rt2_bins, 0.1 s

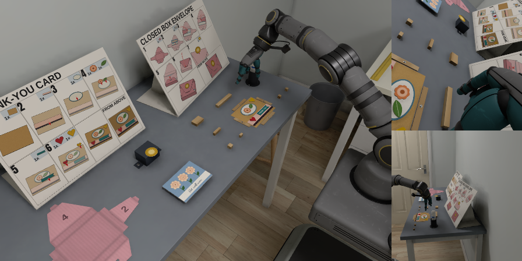R 577 -98 101, 0 0 -100, 40 92 0, 54, tips 13 -7 104, 12 83 106, 5 37 62. Base. Camera 115 782 765, 45 -57 -69, -78 -62 0

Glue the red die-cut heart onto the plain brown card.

0 128 128 128 127 128 127 79 128 128 128 128 128 128 128 128 128 128 128 128
